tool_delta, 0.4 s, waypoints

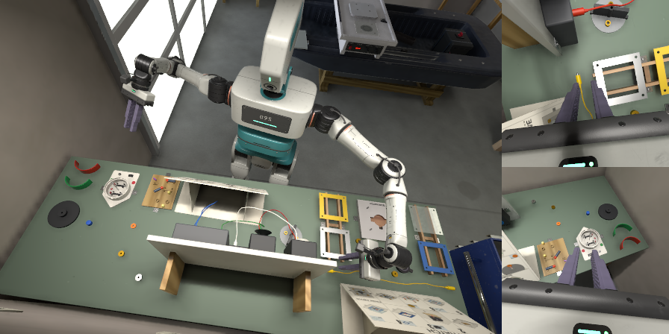R -451 807 681, -34 77 -55, -83 3 56, 25. L 425 1008 194, -28 96 10, 19 -4 98, 25. Base. Camera 1112, 5 85 53, 100 -6 0

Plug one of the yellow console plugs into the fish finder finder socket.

R500500500 L487478586492511489500 B500500500
